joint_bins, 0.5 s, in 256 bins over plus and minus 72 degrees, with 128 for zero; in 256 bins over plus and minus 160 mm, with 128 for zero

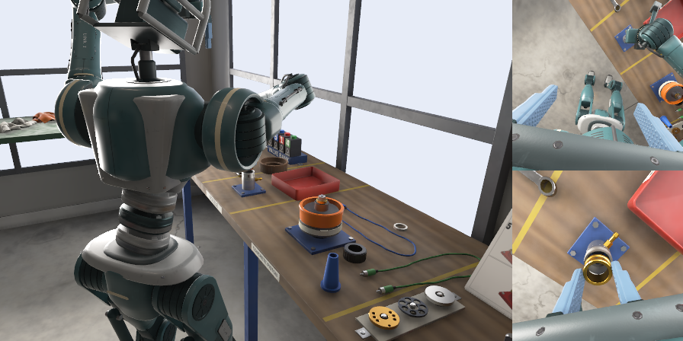R joints 100 6 -114 68 -72 72 -135, 529 -10 117, 1 0 -100, 21 -98 0, 39. L joints 158 16 -129 71 -28 105 -140, 397 124 530, 0 0 -100, 0 -100 0, 110. Torso joints 441. Base. Camera -654 -576 568, 85 39 -35, 41 -91 0

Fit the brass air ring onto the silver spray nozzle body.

127 128 128 128 127 127 128 80 128 128 128 128 128 128 128 255 128 128 128 128
